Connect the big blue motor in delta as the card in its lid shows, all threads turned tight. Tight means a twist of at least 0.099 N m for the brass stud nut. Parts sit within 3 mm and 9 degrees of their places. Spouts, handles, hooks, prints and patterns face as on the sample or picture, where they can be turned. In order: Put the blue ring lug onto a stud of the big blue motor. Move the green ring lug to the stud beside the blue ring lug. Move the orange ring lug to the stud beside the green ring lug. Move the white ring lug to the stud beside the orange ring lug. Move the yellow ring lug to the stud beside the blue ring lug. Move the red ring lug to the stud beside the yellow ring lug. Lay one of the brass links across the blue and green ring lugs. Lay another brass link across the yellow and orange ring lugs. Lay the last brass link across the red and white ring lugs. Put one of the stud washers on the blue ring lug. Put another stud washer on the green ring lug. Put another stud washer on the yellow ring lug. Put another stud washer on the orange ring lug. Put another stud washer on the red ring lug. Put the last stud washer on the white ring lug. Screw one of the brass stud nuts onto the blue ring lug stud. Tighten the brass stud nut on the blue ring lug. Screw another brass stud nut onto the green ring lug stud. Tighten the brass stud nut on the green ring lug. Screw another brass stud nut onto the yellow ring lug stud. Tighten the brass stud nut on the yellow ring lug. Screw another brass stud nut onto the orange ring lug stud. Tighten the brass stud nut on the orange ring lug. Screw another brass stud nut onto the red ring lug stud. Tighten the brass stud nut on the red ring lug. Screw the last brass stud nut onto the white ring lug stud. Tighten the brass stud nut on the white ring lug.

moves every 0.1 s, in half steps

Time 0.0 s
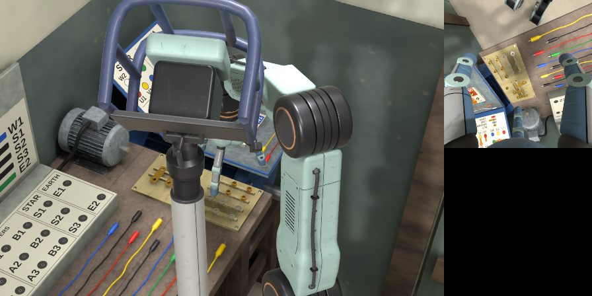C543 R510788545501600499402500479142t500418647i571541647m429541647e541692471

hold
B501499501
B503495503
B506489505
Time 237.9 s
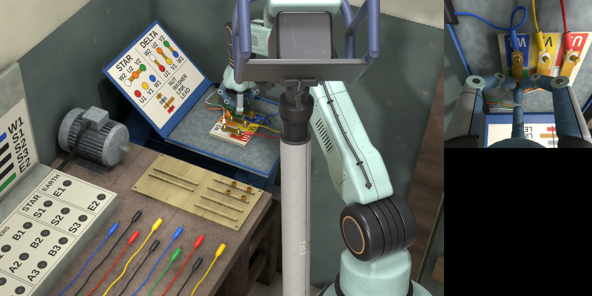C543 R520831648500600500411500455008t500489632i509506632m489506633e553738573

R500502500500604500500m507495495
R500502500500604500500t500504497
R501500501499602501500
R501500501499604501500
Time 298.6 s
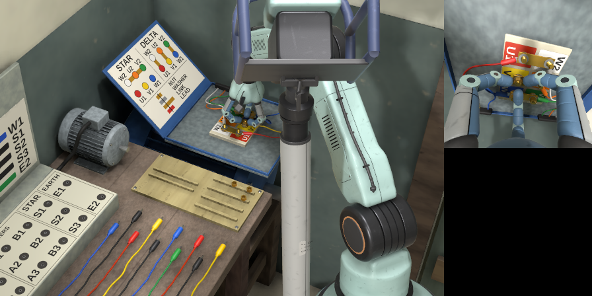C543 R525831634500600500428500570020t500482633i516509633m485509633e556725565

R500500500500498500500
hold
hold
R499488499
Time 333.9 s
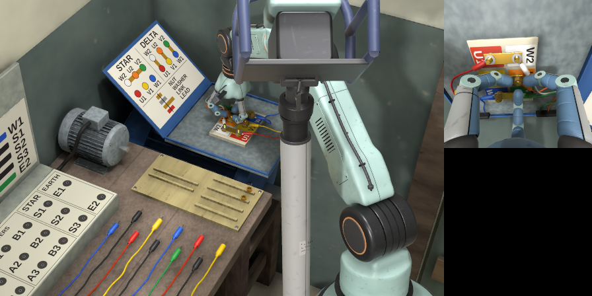C543 R516830639499600500442500582020t500482633i516509633m485509632e552731568

R500500500501448499500
R500500500499476499500
hold
R500500500500500500500
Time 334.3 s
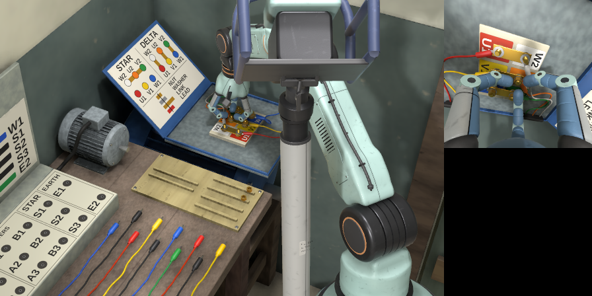C543 R516830639500600500424500566020t500482633i516509633m485509632e552732568

hold
hold
R501488499500496500500
R501476493500490500500
R503468475500486500500
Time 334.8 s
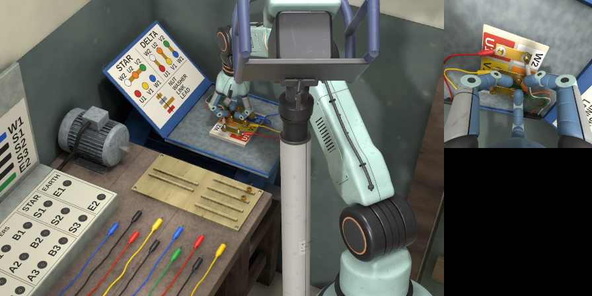C543 R516828638500600500422500563020t500482633i516509633m485509632e552730567

R502464455500482500500
R505466432500480500500
R509470414500480500500
R509478405499482499500
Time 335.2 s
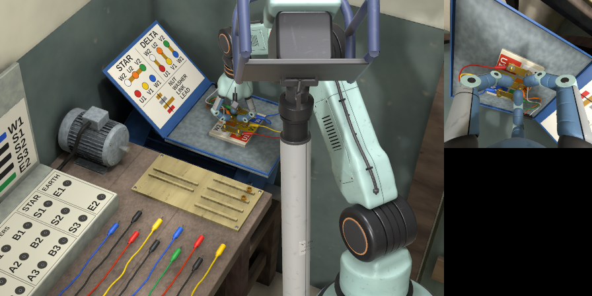C543 R517820624500600501414499551020t500482633i516509633m485509632e556717556

R509484402499482499500
R508490401499482499500
R509494402497482500500
R509496402499480501500
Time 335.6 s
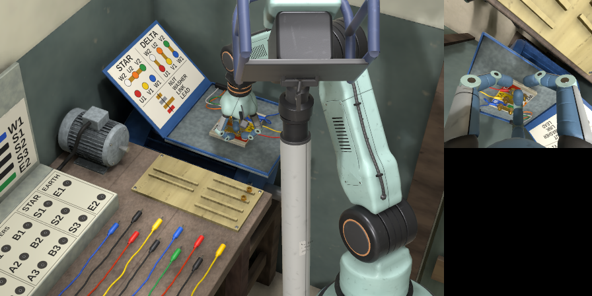C543 R519818602500600500408500538020t500482633i516509633m485509632e560706543

R508500401500480500500
R508504401499482499500
R508506404497482500500
R509512408497482500500
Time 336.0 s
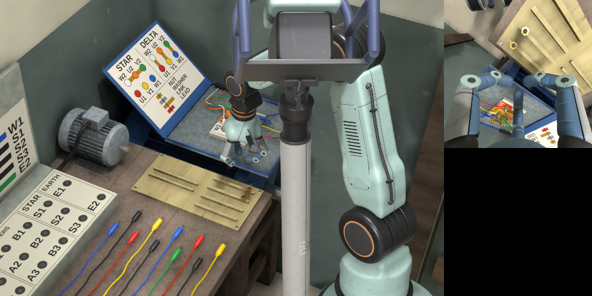C543 R520818580500600501403500524020t500482633i516509633m485509632e566699531

R508516415499480499500
R505520432499480499500
R504522450499482501500
R503524472499482501500
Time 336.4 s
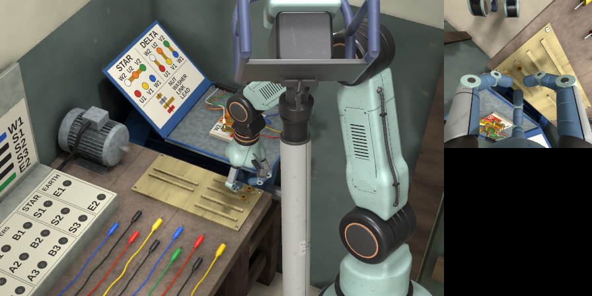C543 R522823565500600501400500510020t500482633i516509633m485509632e568697526

R500522489499482499500
R499516499499484499500
R500510500500488500500
R501504501500494500500
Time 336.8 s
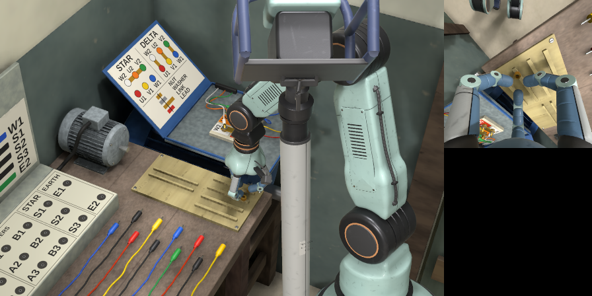C543 R522826563500600500400500498020t500482633i516509633m485509632e566698528

R500502500
hold
hold
hold
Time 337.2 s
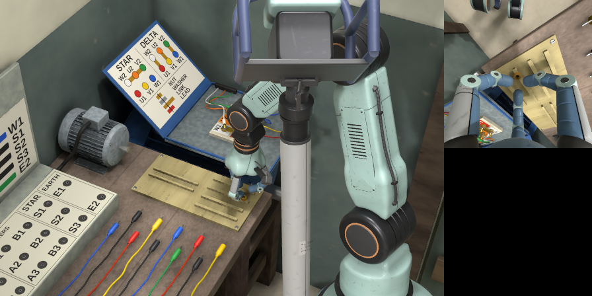C543 R522827563500600500400500497020t500482633i516509633m485509632e566698528

R501512501500496500500
R501522501500494500500
R500524500
R500520500
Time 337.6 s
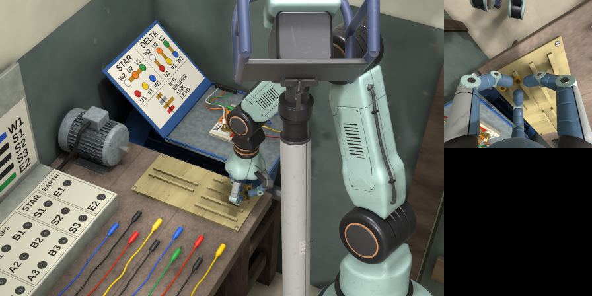C543 R522831563500600500400500494020t500482633i516509633m485509632e564699530

R500516500
R500512500
hold
hold
hold
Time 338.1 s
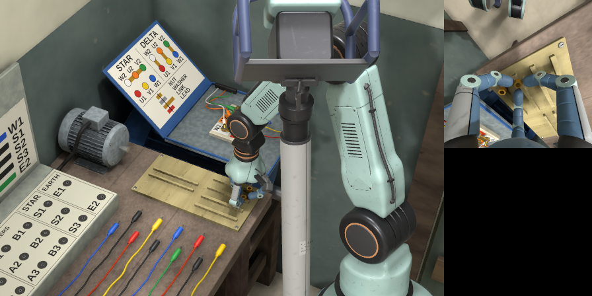C543 R522833563500600500400500494020t500482633i516509633m485509632e562700531

Rt500505500i496497500m504497500
hold
Rt500505500i495498500m504497500
Rt500505500i495498500m504497500
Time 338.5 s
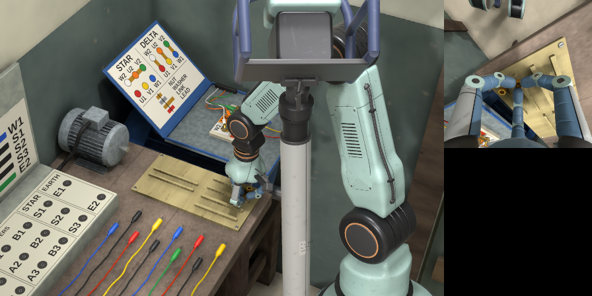C543 R522833563500600500400500494010t500487633i511507633m489506633e562700531

Rt500505500i495498500m504498500
Rt500500499i498499499m502499499
Rt500502497i496497496m504498496
Ri495497495m505497495
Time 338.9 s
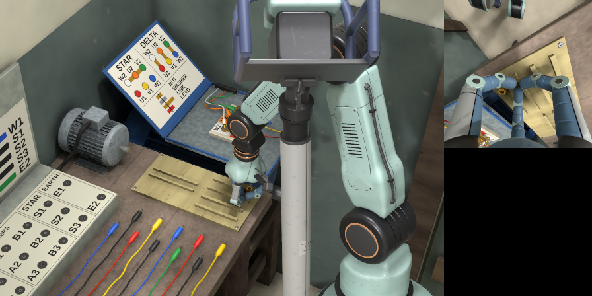C543 R522833563500600500400500494008t500488632i510506633m490506632e563700531

Ri496498496m504498497
Rt500503498i496498497
Ri495497497m505497497
Rt500504497i495496496m506496496
hold
R500498500
R500490500
R499480501500494500500
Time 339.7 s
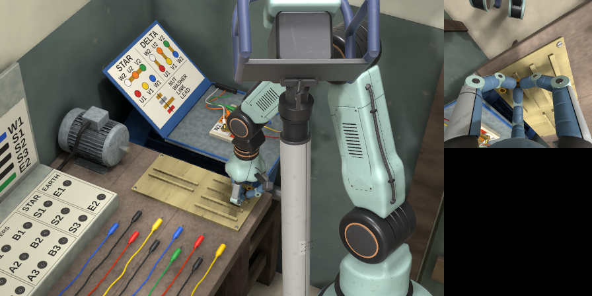C543 R522831563500600500400500493008t500488632i510506632m490506632e563700531

R500476503500486500500
R499470516500478500500
R499464535500472500500
R499464555500468500500
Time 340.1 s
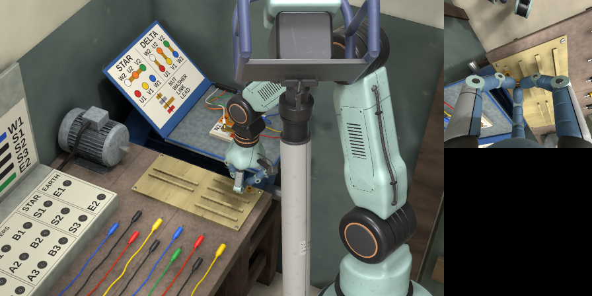C543 R522824569500600500403500475008t500488632i510506632m490506632e566698529

R499468575500464500500
R496476586501464499500
R495484591501466499500
R497490592501466499500
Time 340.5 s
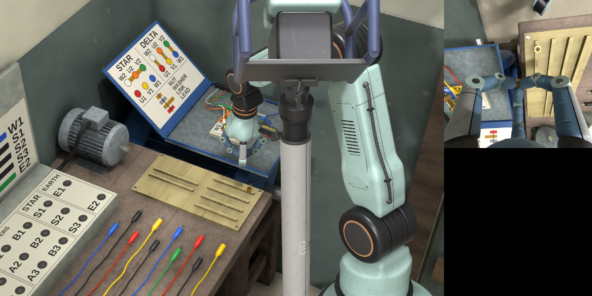C543 R521819588500600499413500450008t500488632i510506632m490506632e564701535

R498494593501466501500
R498498593501466501500
R497502592503466500500
R496508589501466499500
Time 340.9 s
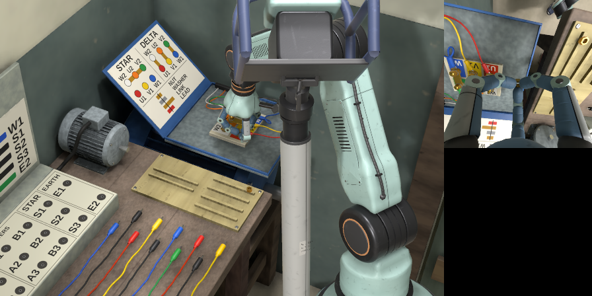C543 R521819608500600499429500429008t500488632i510506632m490506632e560708545

R496514586501466499500
R496518575503466500500
R498524559503466500500
R499524538501466501500
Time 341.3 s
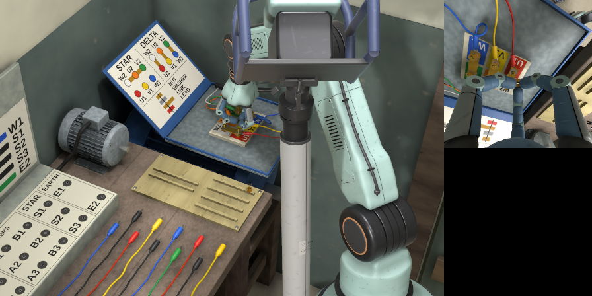C543 R520824623500600499450500413008t500488632i510506632m490506632e557717556

R499524518501466501500
R500520506503468500500
R500514500501474499500
R499506499500484500500
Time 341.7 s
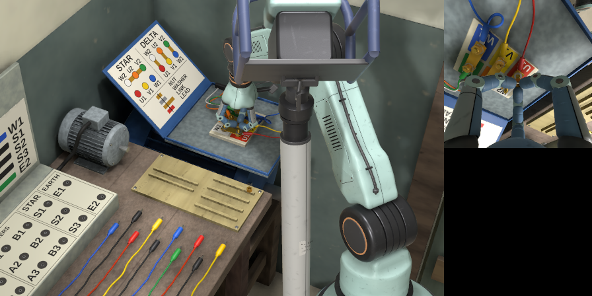C543 R520827625500600500470500405008t500488632i510506632m490506632e556720559

R500502500i494496496m506495495
hold
hold
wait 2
R499504499
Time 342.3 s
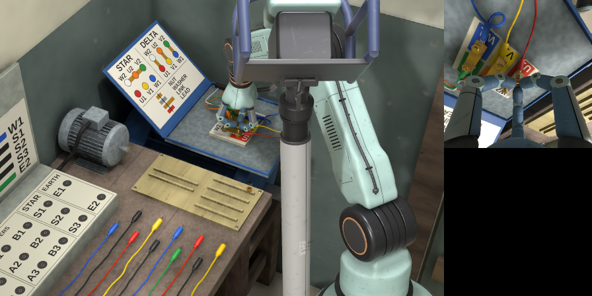C543 R520827625500600500471500404008t500488632i510505632m490505632e556720559

R499508499
R501510499
R501510499
R500508500
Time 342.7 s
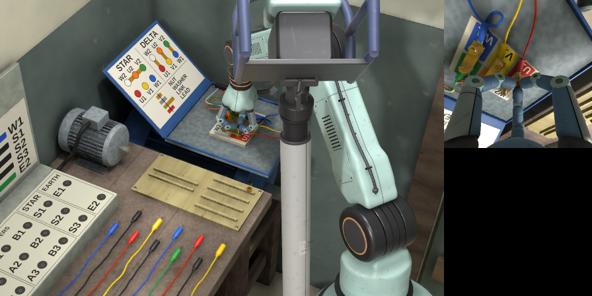C543 R520829625500600500471500404008t500488632i510505632m490505632e555720560

hold
R500502500
hold
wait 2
R500502500
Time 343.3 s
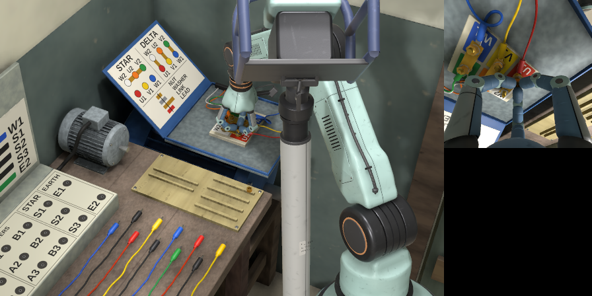C543 R520830625500600500471500404008t500488632i510505632m490505632e555721560

R500506500500504500500
R501504501500524500500
R500502500500552500500
R500500500500578500500
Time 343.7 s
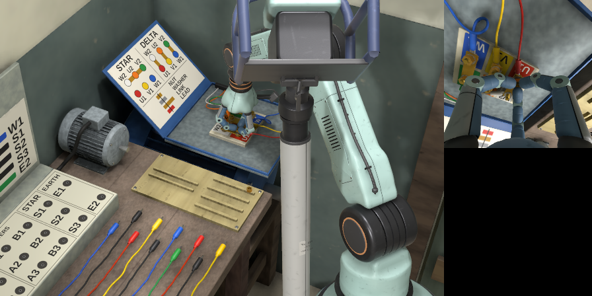C543 R520831625500600500446500416008t500488632i510505632m490505632e555721560

R500500500500596500500
R501500501499602501500
R501500501499604501500
R503500500500606500500
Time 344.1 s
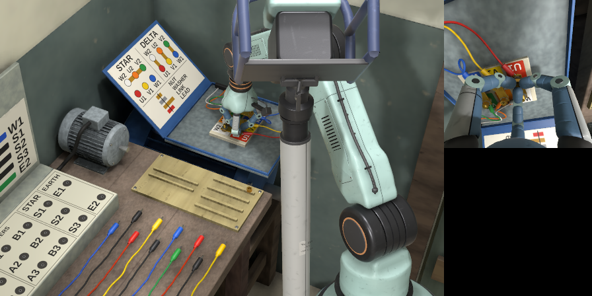C543 R520831625500600500402500478008t500488632i510505632m490506632e555721560

R501500499500604500500
R501500499499606501500
R501500499499606501500
R501500499500604500500
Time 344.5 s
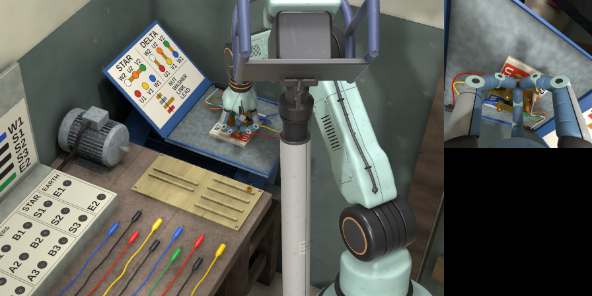C543 R520831625500600500417500556008t500488632i510506632m490506632e555721560

R501500499500606500500
R501500499499604501500
R501502499499604501500
R501502499500604500500
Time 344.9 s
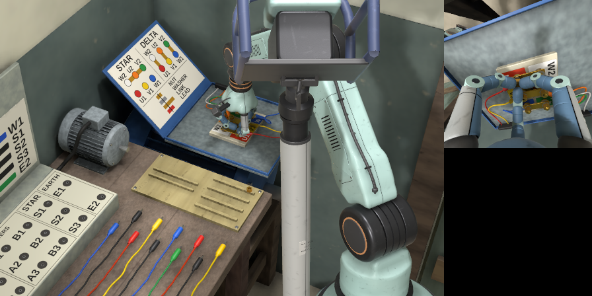C543 R520831625500600500481500598008t500488632i510506632m490506632e555721560

R501500499500606500500
R501502499499606501500
R501502499499606501500
R501502499500604500500
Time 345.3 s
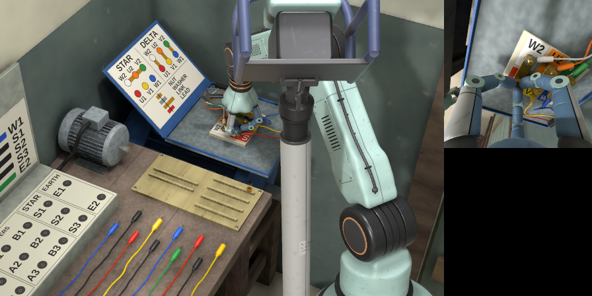C543 R520831625500600500558500581008t500488632i510505632m490506632e555721560

R501502499500604500500
R500502497500604500500
R500502497499604501500
R500502497499606501500
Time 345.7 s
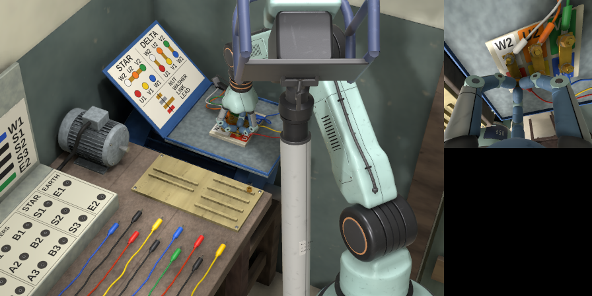C543 R520831625500600500599500515008t500488632i510505632m490505632e555721560

R500502497500606500500
R499502499500604500500
R499502499500600500500
R500502500500586500500
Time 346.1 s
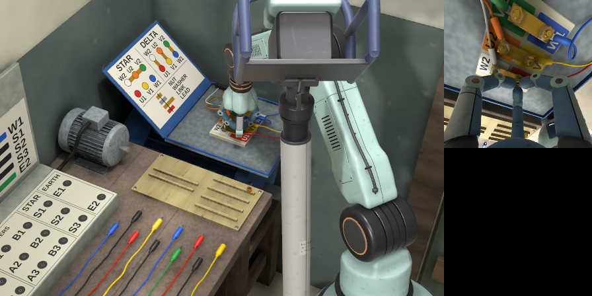C543 R520831625500600500582500442008t500488632i510505632m490505632e555721560

R500502500500566500500
R500502500500538500500t500505497i495496496m506494495
hold
hold
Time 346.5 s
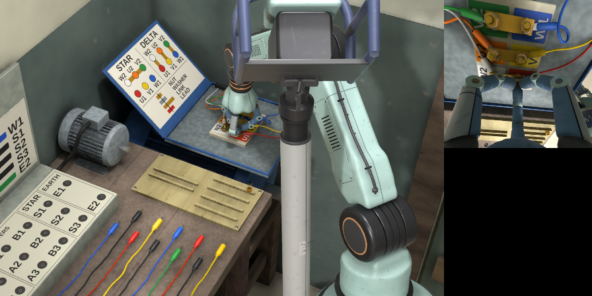C543 R520831625500600500565500424008t500488632i510505632m490505632e555721560

R500502500500494500500t500504498i497497497m504496496
R500502500500488500500t500501499i499499499m502499499
R500502500500468500500t500499500i501501500m499501500
R500502500500446500500t500496500i503502500m497502500
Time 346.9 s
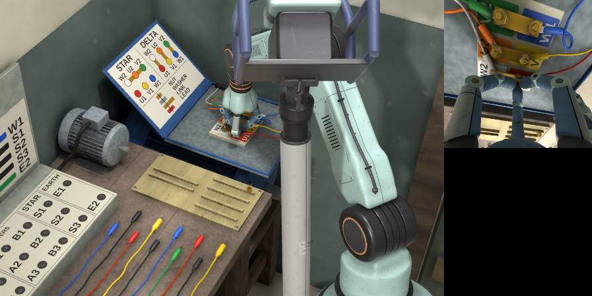C543 R520831625500600500578500437009t500487632i510506632m489506632e555721560

R500500500500422500500t500497500
R500500500500404500500
R500500500500398500500i502501500
R500500500501396499500
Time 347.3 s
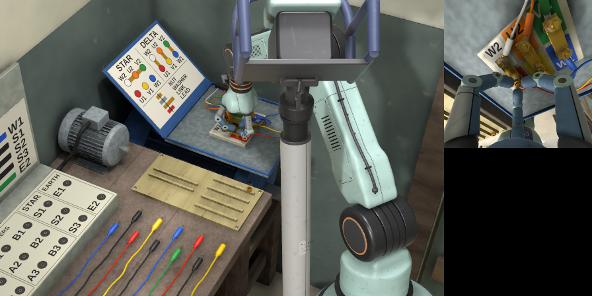C543 R520831625500600500600500504015t500484632i513507632m487507632e555721560

R500500500501398499500
R500500500500398500500t500500501m500501501
R500500500500396500500
R500500500500396500500
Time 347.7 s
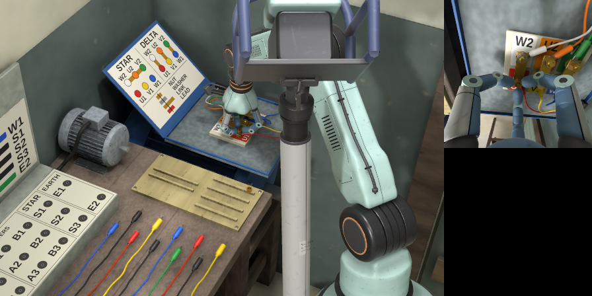C543 R520831625500600500568500573016t500484633i514508632m486508633e555721560

R500500500501396499500i500500501
R500500500501396499500
R500500500500398500500
R500500500500398500500
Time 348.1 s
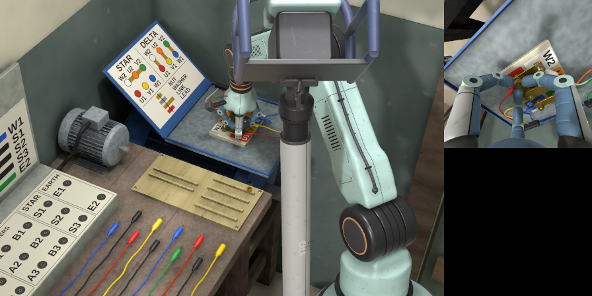C543 R520831625500600500496500600016t500484633i514508633m486508633e555721560

R500500500501396499500
R500500500501396499500
R500500500499396499500
R500500500499396499500
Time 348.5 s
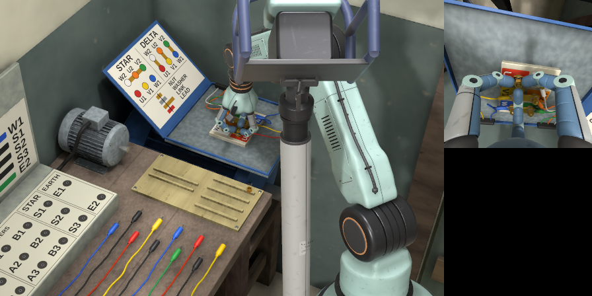C543 R520831625500600500426500567016t500484633i514508633m486508633e555721560

R499500501501396499500
R500500500503398500500
R500500500500396500500
R500500500500398500500
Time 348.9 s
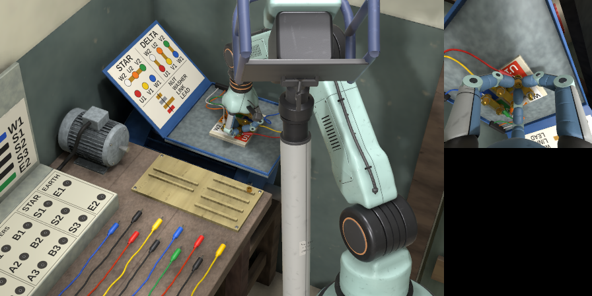C543 R520831625500600500400500494016t500484633i514508633m486508633e555721560

R500500500501398499500
R500498500501398499500
R500500500501396499500
R500500500500398500500
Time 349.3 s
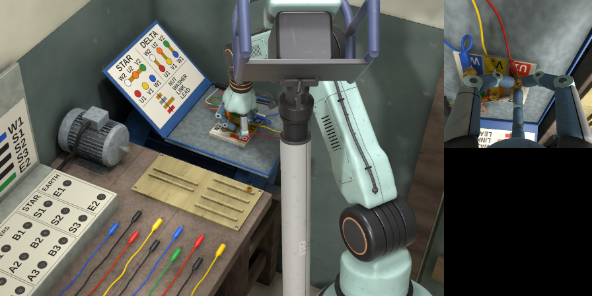C543 R520831625500600500433500425016t500484633i514508633m486508633e555721560

R500500500500414500500
R500500500501436499500
R500500500501464499500
R500500500500488500500
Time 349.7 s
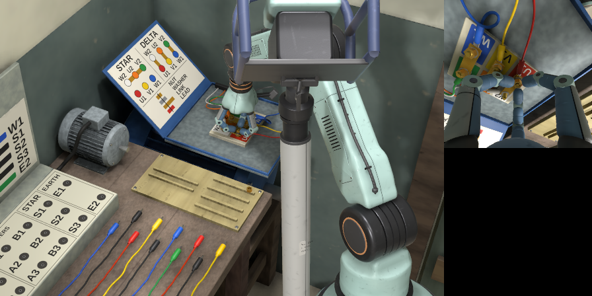C543 R520831625500600500468500405016t500484633i514508633m486508633e555721560

hold
hold
Rt500505500i495498500m505497500
R500500500500502500500
R500500500500506500500t500505500i495497500m505497500
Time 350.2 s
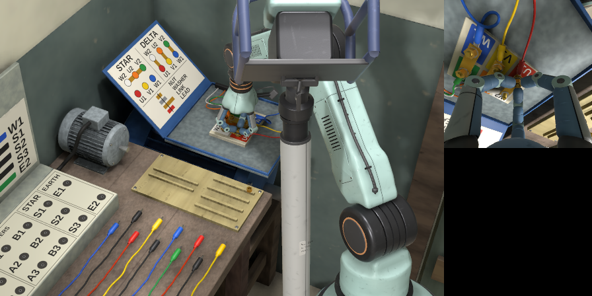C543 R520831625500600500467500406009t500487633i511507633m489507633e555721560

R500500500500512500500t500500499i495497499m500499499
R500502500500530500500t500502498i497498497m503497497
R500502500500554500500t500504496i495497495m506496495
R500502500500578500500t500504498
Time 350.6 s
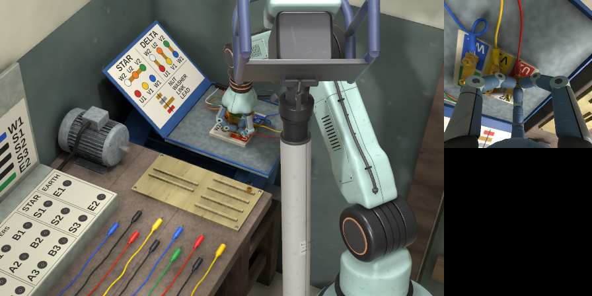C543 R520831625500600500446500416008t500488633i510506633m489506633e555721560

R500502500499594501500
R500500500499600501500t500504498i495497496m507496495
R500502500499604501500i494497496m508495495
R500502500500604500500t500505497i493496495m508495494
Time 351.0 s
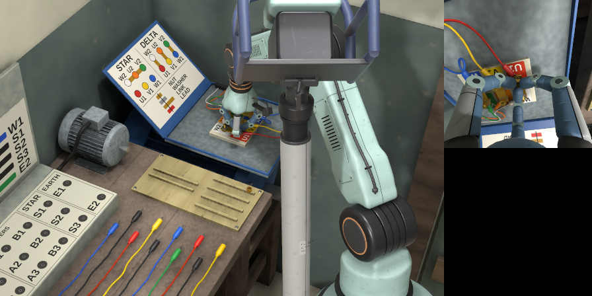C543 R520831625500600500403500476008t500488632i510506633m489506633e555721560

R500502500500602500500
R500502500499604501500
R500502500499604501500
R500502500499602501500
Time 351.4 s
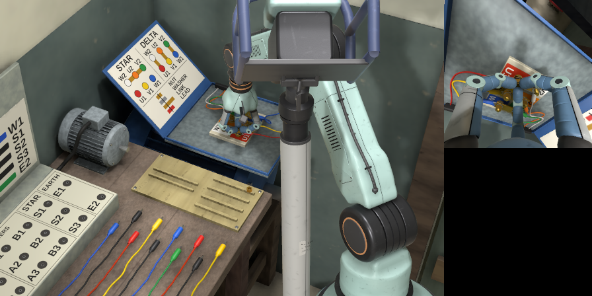C543 R520831625500600500415500552007t500489632i510506633m489506633e555721560

R500502500499602501500
R501502501499604501500
R501502501500604500500
R501502499500604500500
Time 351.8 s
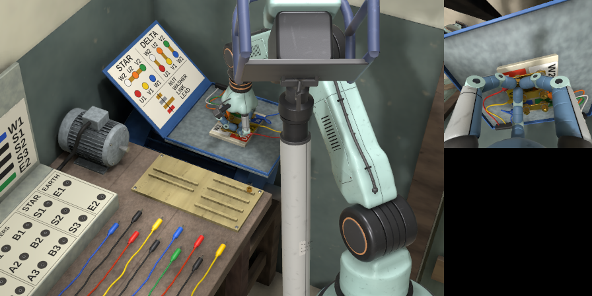C543 R520831625500600500476500597007t500489632i510506633m489506633e555721560

R501502499500604500500
R501502499499602501500
R501502499499604501500
R501502499500604500500
